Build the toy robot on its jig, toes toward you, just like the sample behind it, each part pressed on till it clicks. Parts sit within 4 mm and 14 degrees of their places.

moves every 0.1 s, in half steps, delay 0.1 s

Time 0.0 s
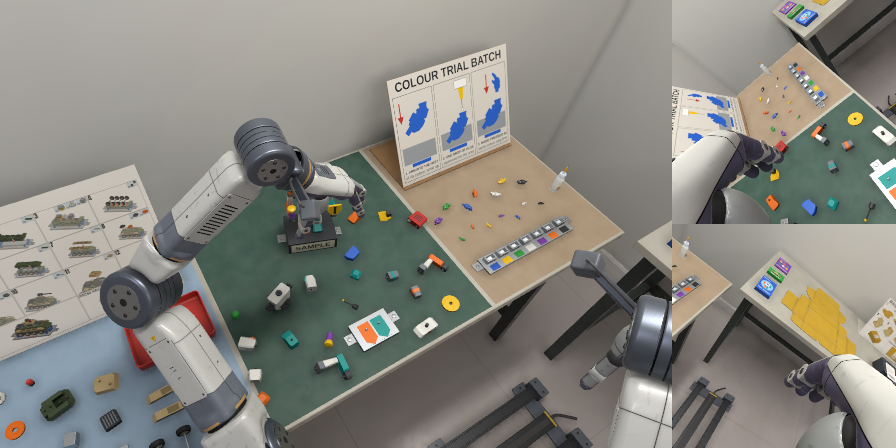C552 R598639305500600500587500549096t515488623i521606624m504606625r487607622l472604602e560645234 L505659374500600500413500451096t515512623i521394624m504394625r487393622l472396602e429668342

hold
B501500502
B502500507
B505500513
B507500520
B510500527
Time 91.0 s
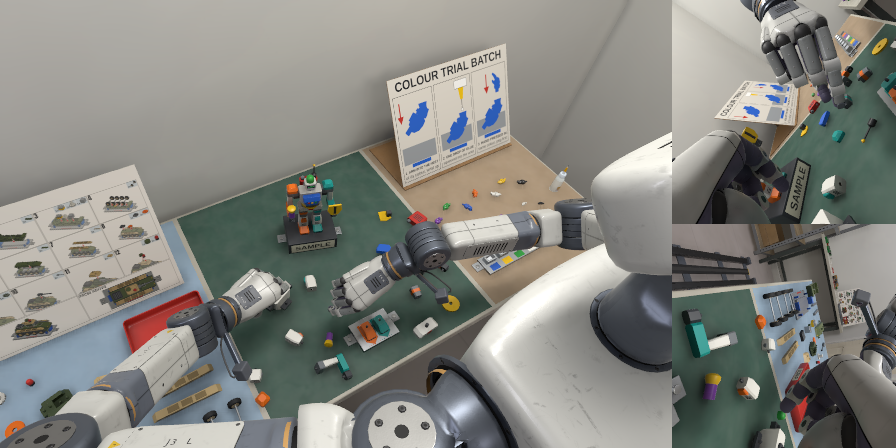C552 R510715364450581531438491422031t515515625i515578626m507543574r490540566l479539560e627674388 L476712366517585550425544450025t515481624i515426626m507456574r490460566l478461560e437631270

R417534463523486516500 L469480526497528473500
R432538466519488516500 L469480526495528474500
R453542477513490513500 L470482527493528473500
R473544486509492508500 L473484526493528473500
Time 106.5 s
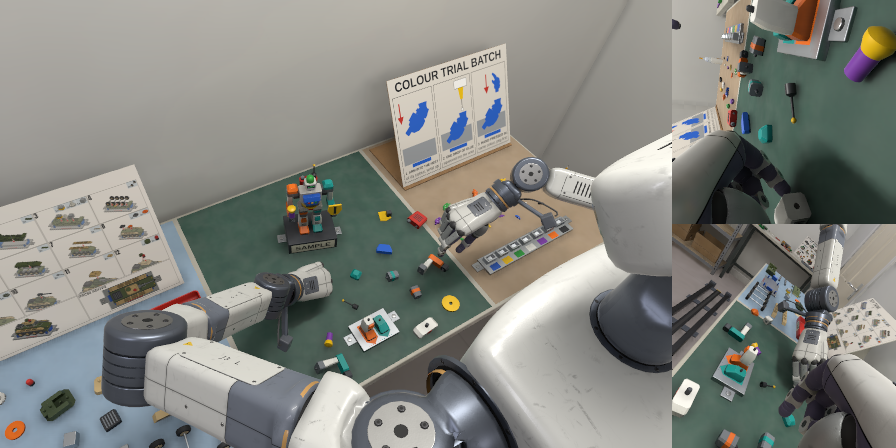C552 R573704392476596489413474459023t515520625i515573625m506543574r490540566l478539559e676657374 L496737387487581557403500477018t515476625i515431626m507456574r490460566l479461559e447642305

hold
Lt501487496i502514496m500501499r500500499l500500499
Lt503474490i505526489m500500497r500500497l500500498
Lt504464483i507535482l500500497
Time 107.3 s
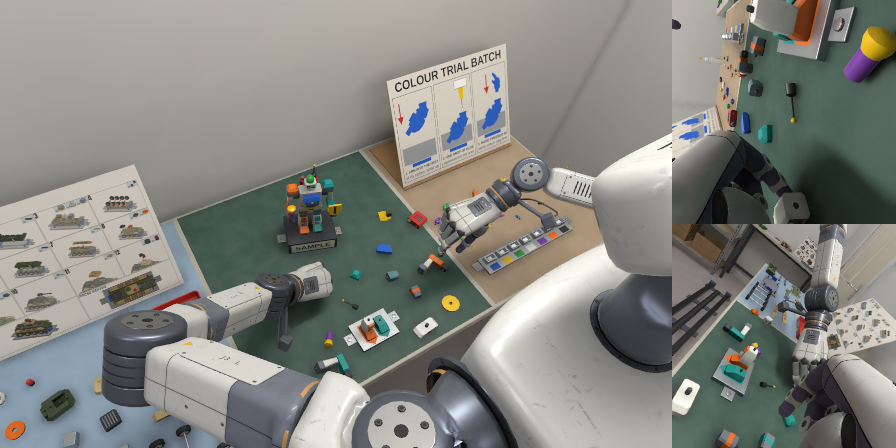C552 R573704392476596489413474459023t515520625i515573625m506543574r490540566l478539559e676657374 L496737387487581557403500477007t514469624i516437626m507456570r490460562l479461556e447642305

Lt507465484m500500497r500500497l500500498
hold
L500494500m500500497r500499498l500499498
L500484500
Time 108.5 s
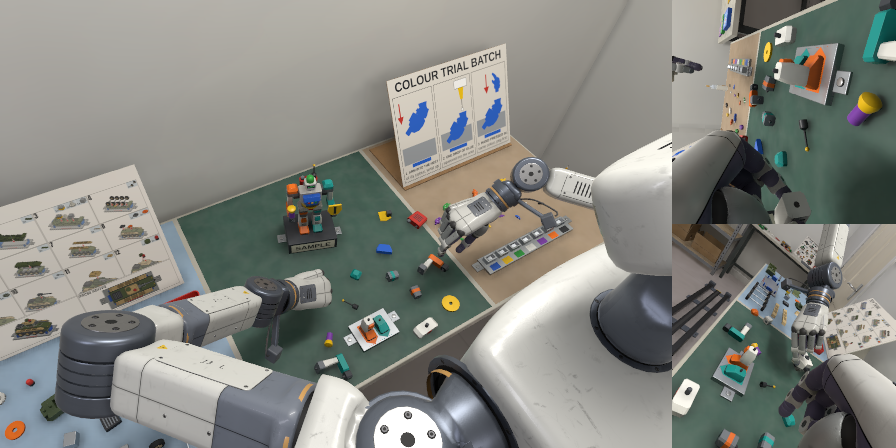C552 R573704392476596489413473459023t515520625i515573625m506543574r490540566l478539559e676657374 L496727373493581558401499488008t516469624i515438625m507455562r490458556l478458551e440630296

L500536449498514499500
L500540472
L499538490499504502500
L499530497
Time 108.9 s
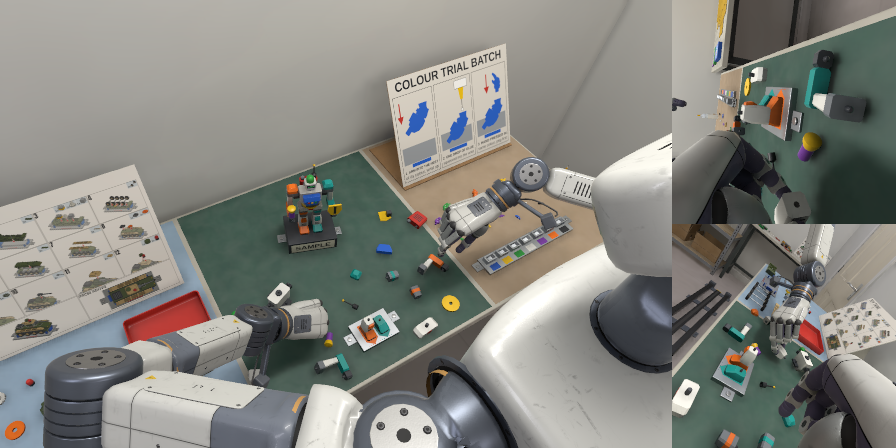C552 R573704392476596489413474459023t515520625i515573625m506543574r490540566l478539559e676657374 L496734361499582557400500498008t516469624i515438625m507455562r490458556l478458551e439635289

L500518500500500500500
hold
hold
hold
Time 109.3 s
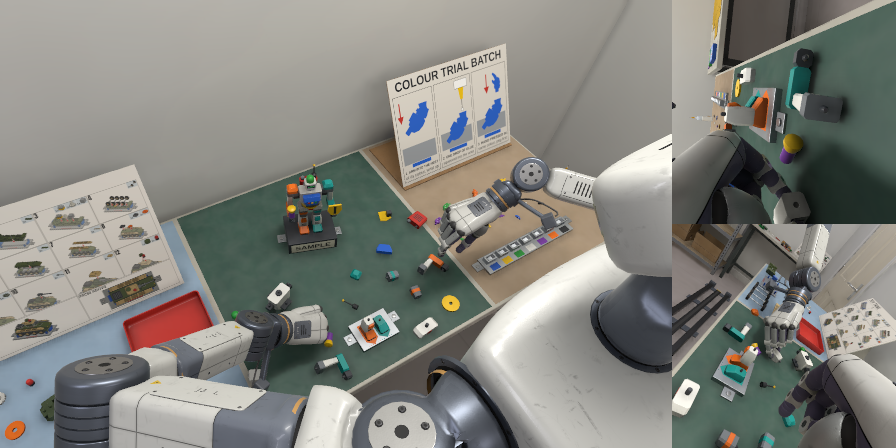C552 R573704392476596489413474459023t515520625i515573625m506543574r490540566l478539559e676657374 L496737361499582557400499499008t516469624i515438625m507455562r490458556l478458551e440638288

Lt503473489i505527488r500499500
Lt501490497i502510497
Lt500501500i500499500r500501500
Lt500503500i499497500r500501500
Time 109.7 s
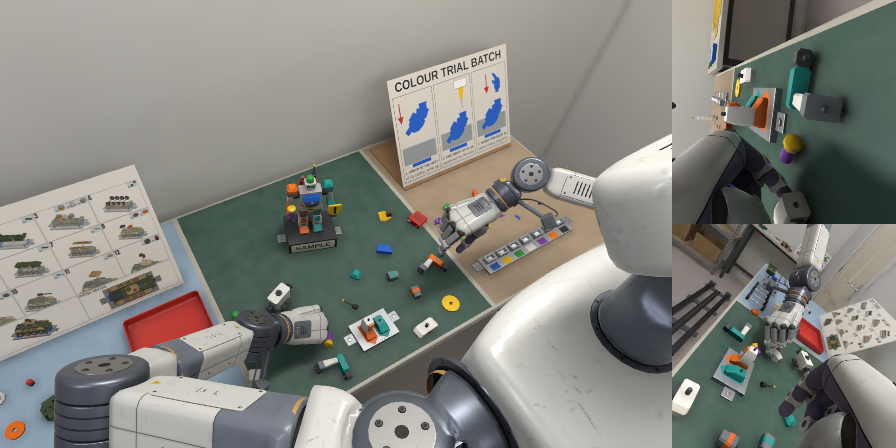C552 R573704392476596489413474459023t515520625i515573625m506543574r490540566l478539559e676657374 L496738361499582557400499499009t515470624i516437626m507455562r490458556l478458551e440638288

Lt500505500i499496500
Lt500512500i500489500m500501505r500500503l500501501
Lt500509500m500501504r500501504l500502505
L500498500t500505500i500494500m499502508r500501507l500501504
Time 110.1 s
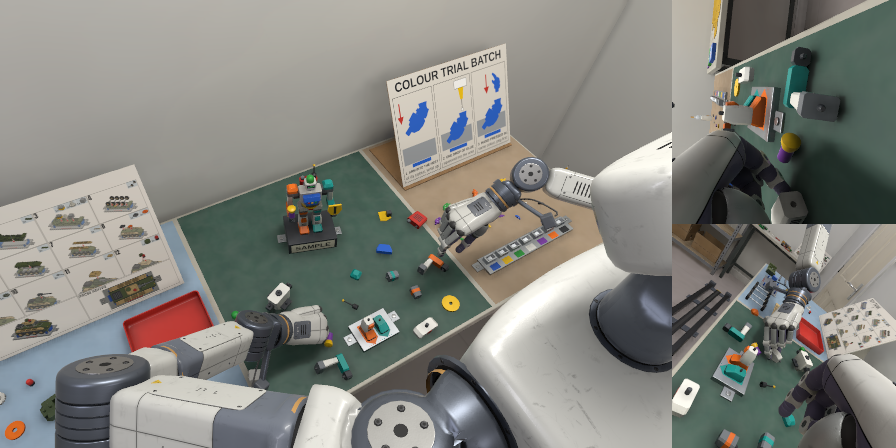C552 R573704392476596489413474459023t515520625i515573625m506543574r490540566l478539559e676657374 L496738361499582557400499499021t515478624i515428626m507456565r490459558l478459552e440639289

Li500499500m499501507l500501503
Li500501500r500500504l500500502
R500500500 Lm500499503
Lr500500502l501500502
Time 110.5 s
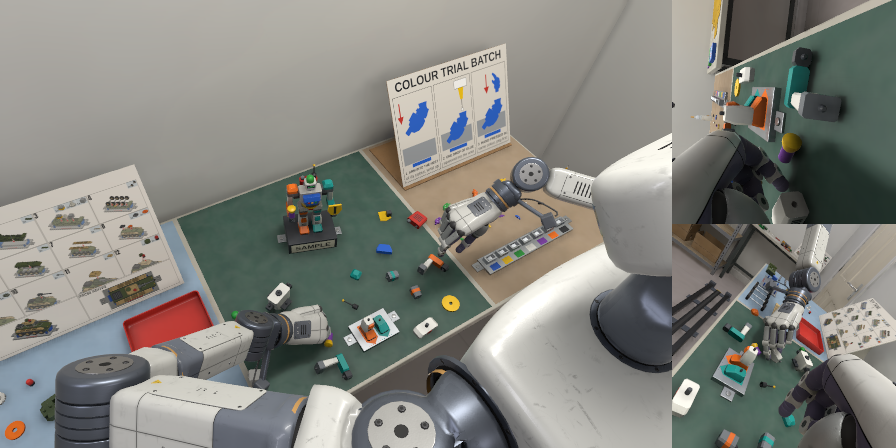C552 R573704392476596489413474459023t515520625i515573625m506543574r490540566l478539559e676657374 L496738361499582557400499499025t515481624i515425626m506457573r490460564l478460557e440639289

hold
Lm500500501l500500502
hold
Ll500500501
hold
R498500499t500495500i500505500 L500498500l501501501
R489502496498500496500 L500486496
R477504491494502494500 L500472493
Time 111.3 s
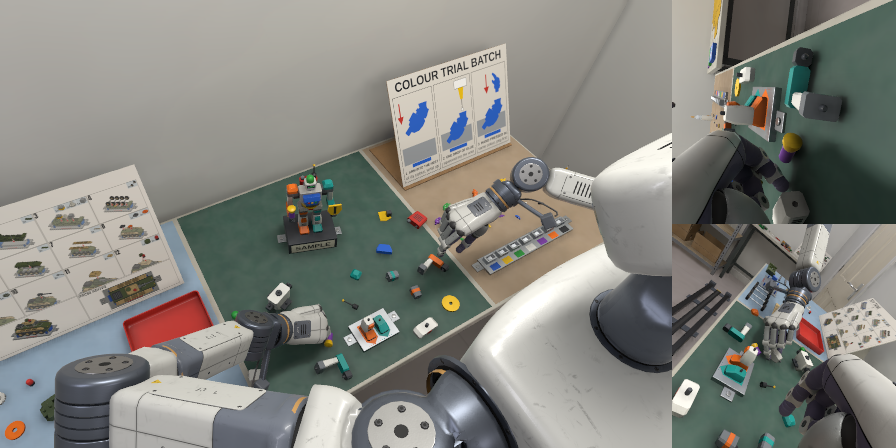C552 R572704392476596489413474459027t515518625i515576625m506543574r490540566l478539559e676657374 L496737361499582557400499499025t515481624i515425626m506457574r490460566l479461560e440638289

R461508487493506491500 L498456492498498499500
R447510483490508489500 L496442491496496495500
R433510476488508488500 L481426500489492487500
R420514471487510487500 L468418511482486480500
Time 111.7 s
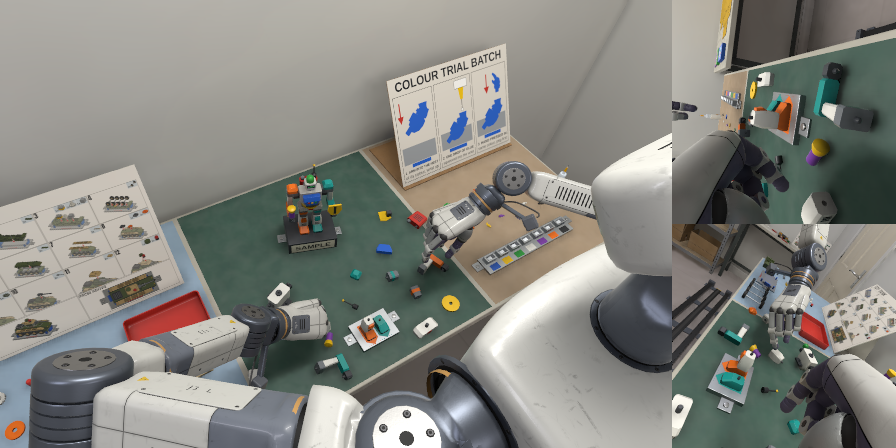C552 R563706389482597483409477464030t515516625i515578625m506543574r490540566l478539559e669662377 L495727359500583556400502497025t515481624i515425626m506457574r490460566l479461560e438630287

R408516467485512486500 L457420521479482476500
R404518466483512485500 L451426527479482473500e496462484
R402518465484510488500 L448428532480482472500e495480476
R402520465484510488500 L446432533481480473500e499488478
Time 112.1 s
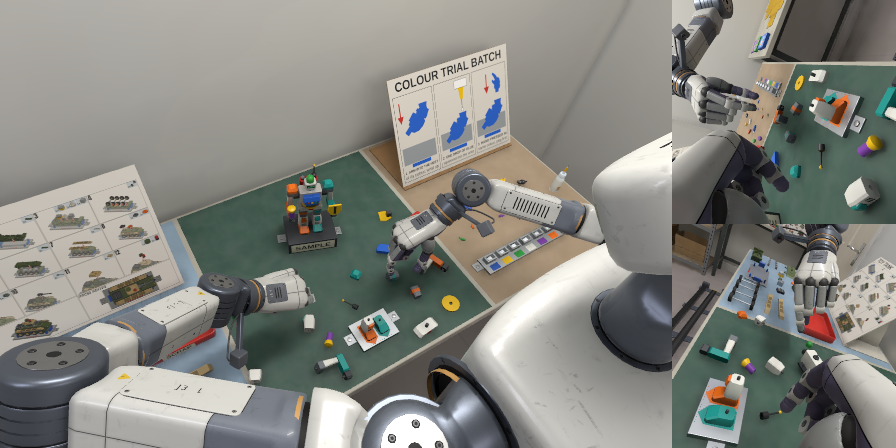C552 R544709381491596472405483474030t515515625i515578625m506543574r490540566l478539559e651672381 L486710363509590543403518483025t515481624i515425626m506457574r490460566l479461560e436618284

R402520465484510488500 L447434531482480471500
R402520465484512488500 L445434530482480471500
R403524464484512488500 L447438531485480470500
R405522465484512488500 L451440532487482471500
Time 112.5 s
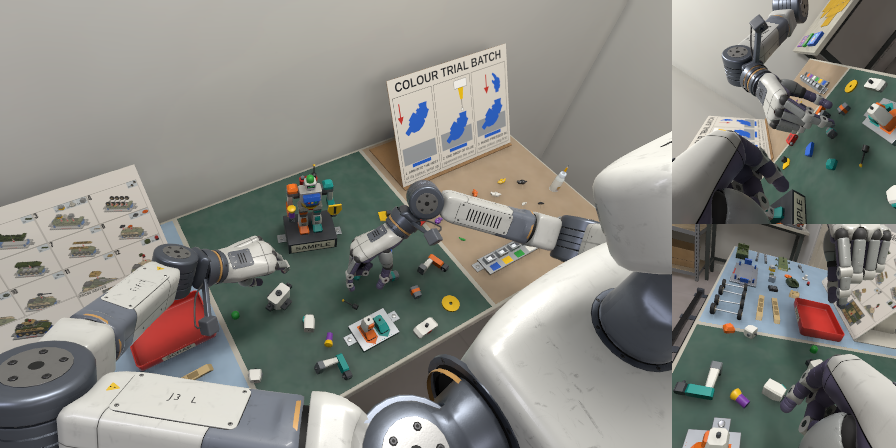C552 R523714373497592461402490484030t515515625i515578625m506543574r490540566l478539559e630679382 L475696369523591533413535465025t515481624i515425626m506457574r490460566l479461560e436615281

R406524466483510490500 L457450526487484474500
R412528469483510490500 L464460521491486476500
R425530474485510491500 L475472515492488482500
R439532478488510493500 L483480509495490485500
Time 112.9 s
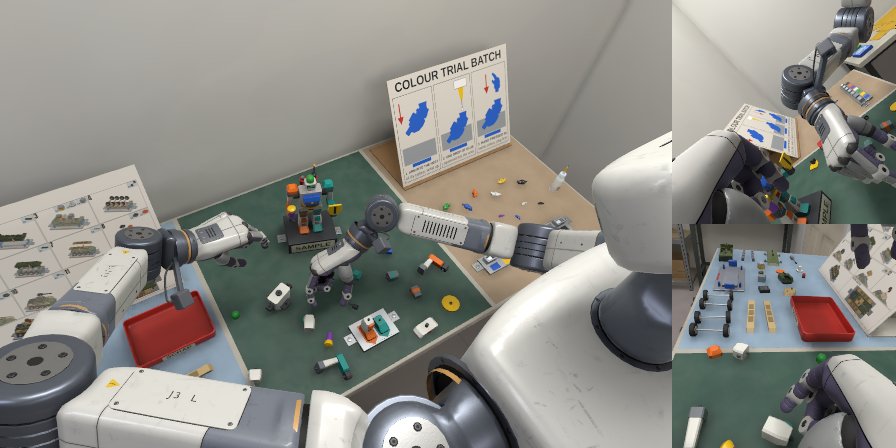C552 R504719366501586449400497492030t515515625i515578625m506543574r490540566l478539559e609682379 L467686374537588529426547453025t515481624i515425626m506457574r490460566l479461560e436614282

R458536484490508497500 L491490504
R477538491494506499500
R490534497
R498524499
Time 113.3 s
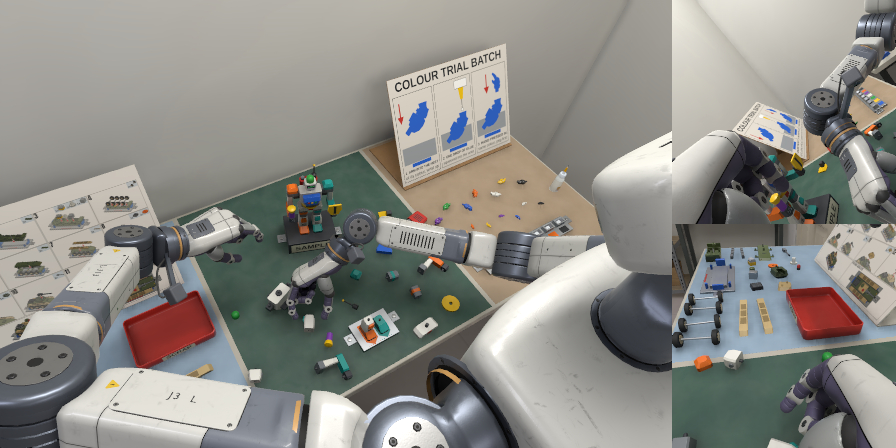C552 R496727362502582443400500497030t515515625i515578625m506543574r490540566l478539559e599684374 L465683375540587529429550449025t515481624i515425626m506457574r490460566l479461560e436615282

R500512500500500500500
hold
hold
hold
hold
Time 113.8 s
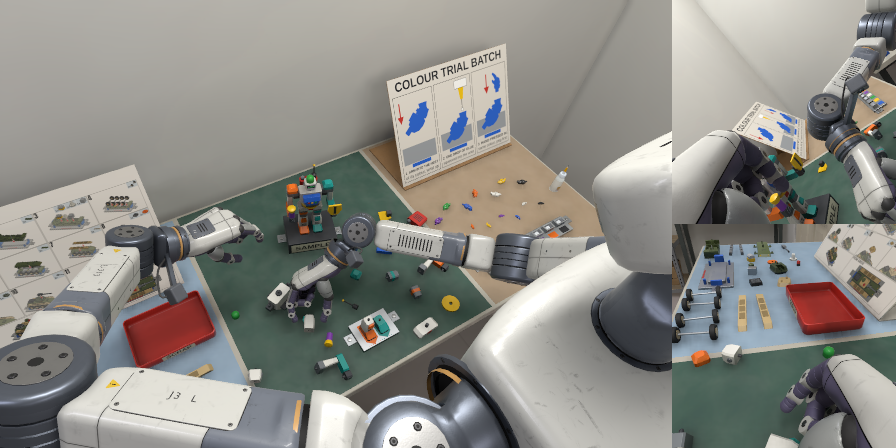C552 R496729362502582443400500497030t515515625i515578625m506543574r490540566l478539559e598684373 L466684375540587529429549450025t515481624i515425626m506457574r490460566l479461560e436615282

hold
R499498502
hold
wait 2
R501522498500504500500t500507500i500495500
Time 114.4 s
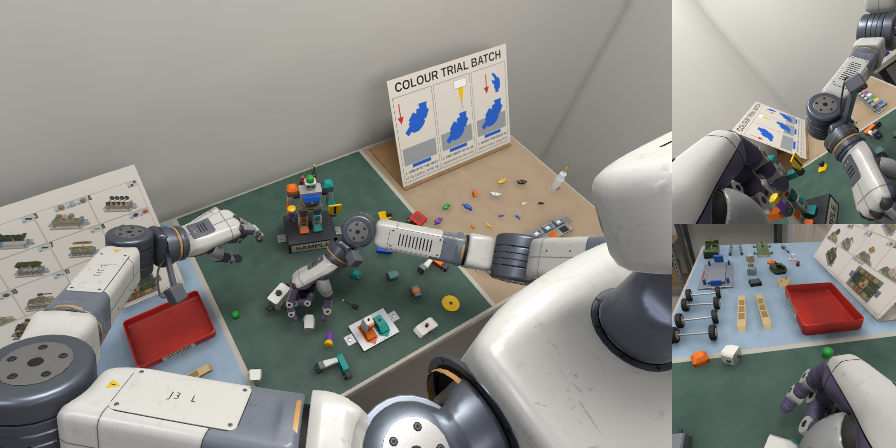C552 R496729363502582443400500497030t515515625i515578625m506543574r490540566l478539559e598684373 L466684375540587529429549450025t515481624i515425626m506457574r490460566l479461560e436615282

R504540498500506500500
R504540498t500506500i500495500
R500528500t500505500i500495500
R500518500t500504500i500495500
